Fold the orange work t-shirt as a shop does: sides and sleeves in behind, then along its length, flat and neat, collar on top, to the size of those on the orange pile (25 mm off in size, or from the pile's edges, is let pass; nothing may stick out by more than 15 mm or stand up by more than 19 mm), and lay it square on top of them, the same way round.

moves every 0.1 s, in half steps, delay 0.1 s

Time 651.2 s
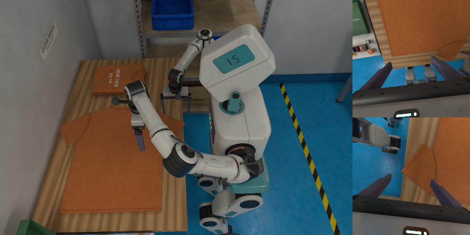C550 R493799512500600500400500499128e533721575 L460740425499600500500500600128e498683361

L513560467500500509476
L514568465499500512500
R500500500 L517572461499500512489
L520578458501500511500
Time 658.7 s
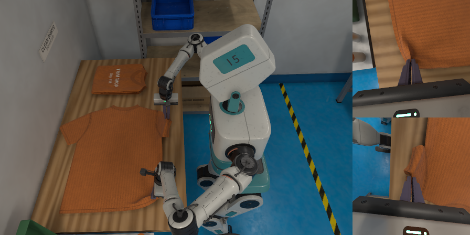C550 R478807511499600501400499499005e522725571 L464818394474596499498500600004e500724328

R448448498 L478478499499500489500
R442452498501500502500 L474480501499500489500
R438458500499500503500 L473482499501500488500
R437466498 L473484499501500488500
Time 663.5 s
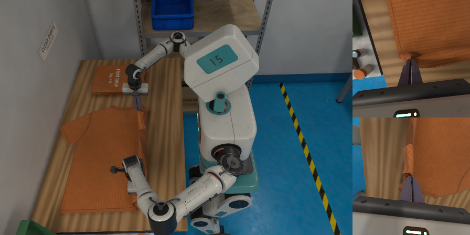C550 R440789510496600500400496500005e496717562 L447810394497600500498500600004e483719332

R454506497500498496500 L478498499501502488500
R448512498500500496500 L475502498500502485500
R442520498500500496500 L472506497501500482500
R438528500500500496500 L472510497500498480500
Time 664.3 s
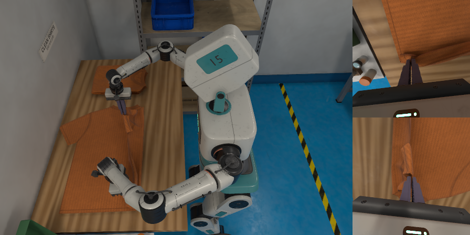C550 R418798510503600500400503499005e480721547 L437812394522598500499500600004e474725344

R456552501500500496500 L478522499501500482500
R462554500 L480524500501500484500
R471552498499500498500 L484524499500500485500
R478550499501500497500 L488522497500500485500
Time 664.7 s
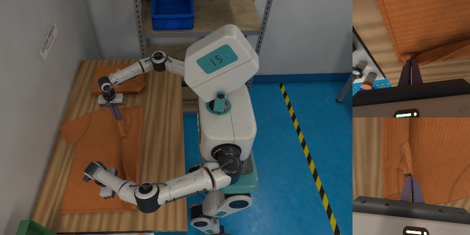C550 R408810510507600500400507499005e473729536 L432817394536593501499500600004e469732356

R483546501 L490520498500500487500
R487542501502500499500 L491518500499500489500
R493534499 L494514501498500492500
R495526498499500498500 L497512499499500494500
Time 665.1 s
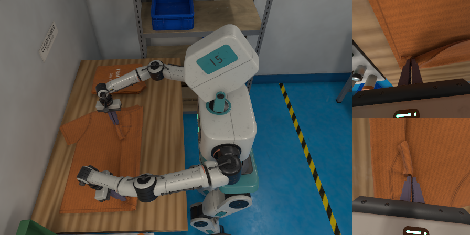C550 R404821510509600500400509499005e469737526 L429821394547588501499500600004e466742372

R498512501500500500500
hold
hold
hold
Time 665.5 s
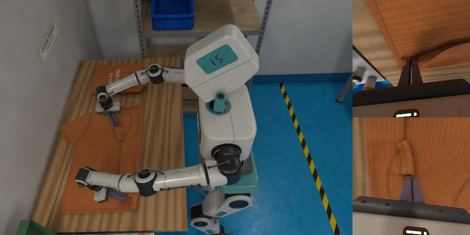C550 R404824510509600500400509499005e469738525 L429823394549587501499500600004e466743375

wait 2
R500500500
R500500500499500498507 L500500500499500498510
R497502499 L498500496
R495502498500500500515 L498502492499500498520
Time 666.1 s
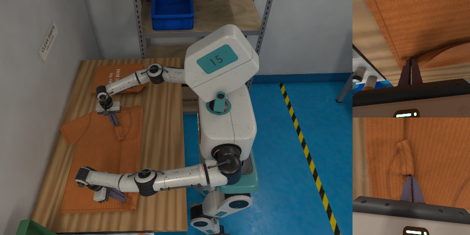C550 R404824510510600500400510499005e469738524 L429822394549587500499500600004e466743376

R493502499500500500500 L499500489
R492502502500500500510 L499500489499500498510
R493502499 L497500488
R491502500500500500508 L498500490500500500510
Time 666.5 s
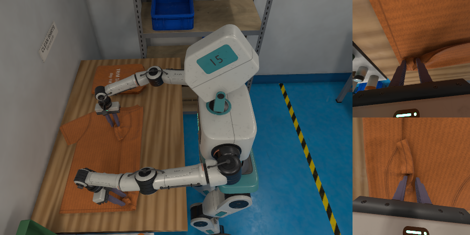C550 R402824510510599500401510499027e468740521 L429822391550587500499501600034e466745378

R480502500500500504500 L490500489500500504500
R471502498501500511500 L482502489500500509500
R469502499500500513500 L481500491501500511500
R471500498500500513500 L480500496501500511500
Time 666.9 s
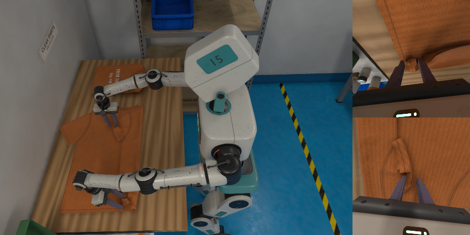C550 R398824510506600500400506499035e467741517 L427823389547588500499500600044e466744377

R471500500500500513500 L480502496499500512500
R470500501500500513500 L481502498499500512500
R470500501500500513500 L480500496501500511500
R471500498500500513500 L481502498501500511500
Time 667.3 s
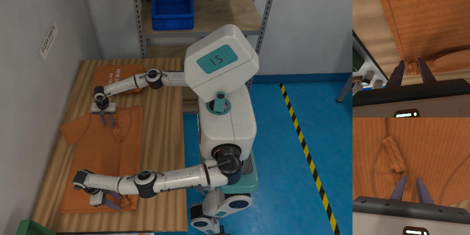C550 R391824510495600500400495499035e467741518 L422823388539592500499501600044e466741371

R472500497500500513500 L480502496501500511500
R475500498499500512500 L481500498501500511500
R483500501501500506500 L488500499
R494500501
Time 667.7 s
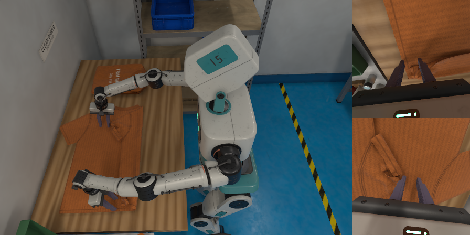C550 R385824509487599499401487499035e467741519 L418823388532595500499500600044e466739368

hold
hold
R508486498498510496504 L506486504500500504494
R518472496498520490507 L512472508500500509489
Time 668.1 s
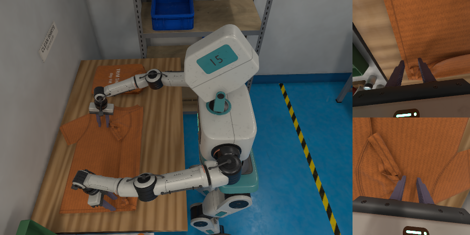C550 R385824509486599500401486499035e467741518 L418823388532595500499500600044e466739368

R524468495499522487500 L517468508498498510500
R526472494499522487510 L518474509500498509486
R527482496499522487500e498492501 L516482510500500509500e514466463
R529488495499524489503e499486507 L518486511500500509500
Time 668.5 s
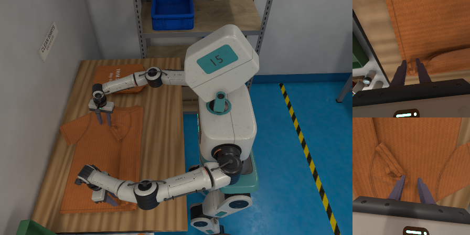C550 R389818508494600500401494515045e467737518 L421817389524597500498501600030e469731356

R531494496501526493500 L523494511501500506500
R536498497501530497503 L526500508501500506496
R540502495499532498500 L531502505501500506500
R544500495497532499500 L533500505501500506500
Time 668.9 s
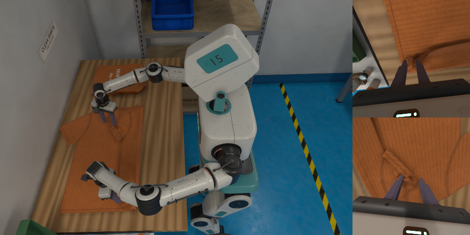C550 R396817507499600501406499535051e468734524 L426816392518598500498501600026e471726350

R546502494500530500500 L534502502501500506500
R546502494500530500504 L536502501500500504500
R546502494499532498500 L533502500500500504500
R540502497499532498500 L531504501500500504497
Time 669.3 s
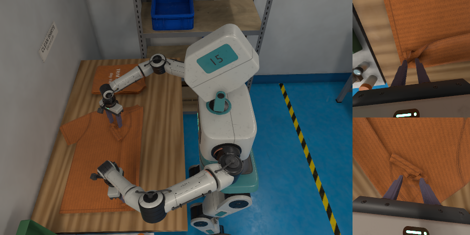C550 R406817506499600501417499556055e473730536 L434816392513599500498501600026e475724342

R532504498500532500500 L524504500500500504500
R526506499500530500500 L519506498501500506500
R520512500499524498500 L513512500501500506497
R515518500499516498500 L509520500499500507500
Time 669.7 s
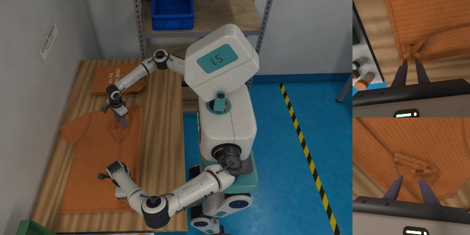C550 R414818505499600501433499574055e476729542 L439817392508600500498500600023e478723338

R513526499500514500500 L507528501499500507500
R509530500500514500500e498508501 L507532501501500506500
R507526501500512500500e499504498 L506528499501500506500
R504518498500512500500 L500520500499500507500
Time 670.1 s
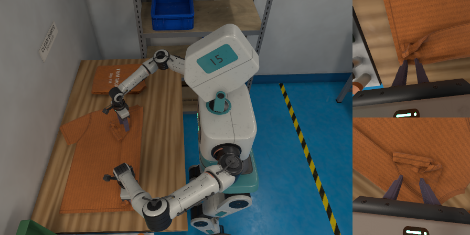C550 R417823505500600500443499582055e477730543 L441823392503600500498500600023e479725336

R496510495498508501500 L493510499
R486506493 L484506499
R474500488499500503500 L472502497e493498510
R466500485 L463502495e490498516
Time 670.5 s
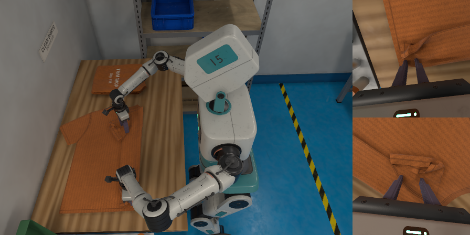C550 R415826504499600500448500585055e475732540 L439826392500600499498501600023e478726338

R460500481499500503500 L456500496
R457500478 L452500496
R457500478499500503500 L454500495501500502500
R460500481 L456502496
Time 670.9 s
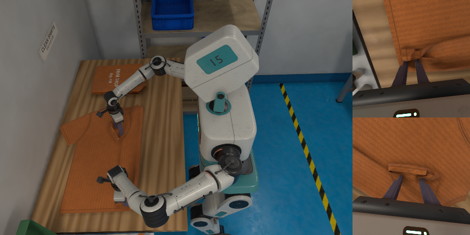C550 R407826500498600499448500585055e472734534 L430826391500600499498501600023e476727341

R461500483497500503500 L459500497
R459500484496500506500 L462502498
R459500484497500508500 L463502497
R458500482497500508500 L463500495
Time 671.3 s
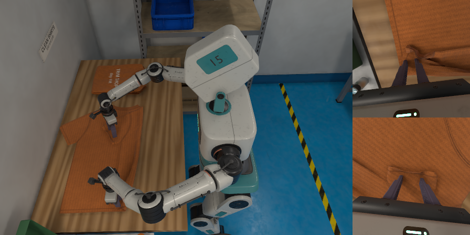C550 R398826497496600497448500585055e468737524 L421826391500600500498500600023e473729345

R459500484496500506500 L463500495
R463500486496500506500 L467502495
R472500491496500506500 L472500497
R480498496496500506500 L479498499
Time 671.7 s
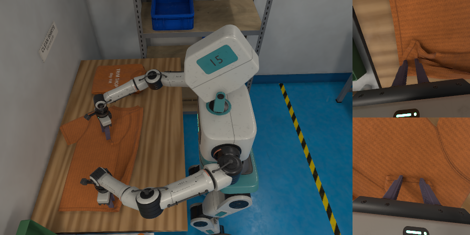C550 R390826493491599494448500585055e466740515 L413826390500600500498500600023e471732350

R490494498 L485494500
R496486500 L489488501
R498474501 L491476500
R501466502 L493466499
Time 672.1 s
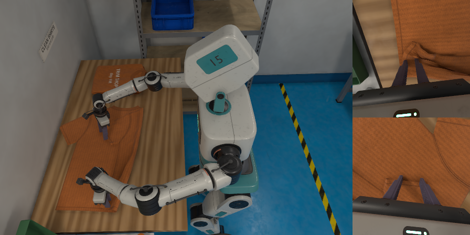C550 R387824492488599493448500585055e466740514 L410825390500600500498500600023e470732353

R501460502 L496460500
R501460502 L497460499
R501474502 L499474498
hold
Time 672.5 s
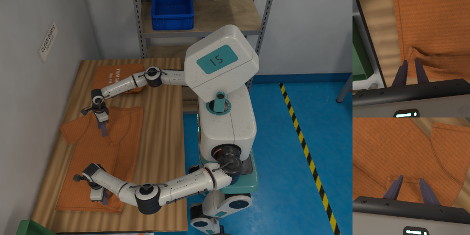C550 R387816493488599493448500585055e466735517 L408816390499600500498500600023e470728352

hold
hold
hold
R537500514503508497514 L511502515501504497524
R575502529503518492526 L523502527500510496540
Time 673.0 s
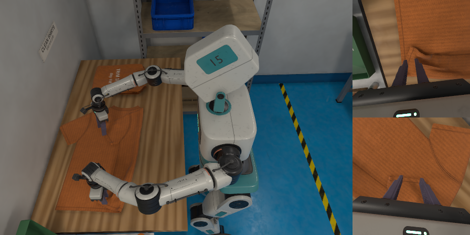C550 R387815493488599493448500585055e466735517 L408815389499600500498500600023e470728352

R588502538502522490500 L528500531500510496540
R585502536503524488537e529472568 L525502530500510496540
R580504529503524488500e524478553 L524506528502510495540
R574506527503524488520e522486543 L523506525502510495536
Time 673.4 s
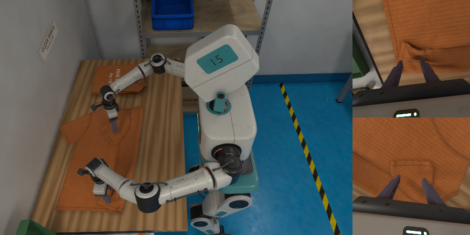C550 R404815500494600497462501592082e473728536 L414816396503600500505500600063e470727353

R567508526502524486500e520494535 L520506524500510496500
R559506523502522486508e517496527 L517504523500510496510
R552506518505522487500e513494518 L517504518502510495500
R544508515503522488507 L518506516502510495508
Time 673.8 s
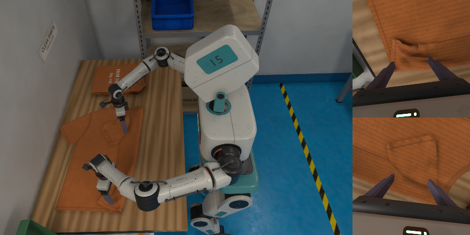C550 R421817506504600499481501598110e478726545 L419817402507600500514499599109e469728355

R536510512502516490500 L515510513500508496500
R532512512502510495506 L513514514500506496507
R528518507501508497500 L512518512500504496500
R523522507501508497505 L510520508501504497503
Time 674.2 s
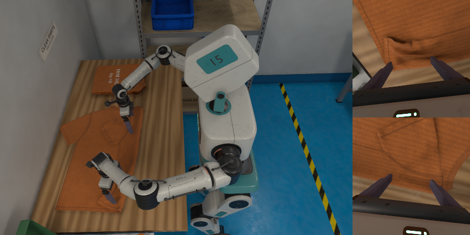C550 R428819508509600500492501600123e480726548 L422819404510599500519498598124e469729357

R518524505502506495500 L508524507501504497500
R512524501500506496500 L507524506499504498500
R506514499 L504516505499504498500e498500510
R503504501500502500500 L501506502
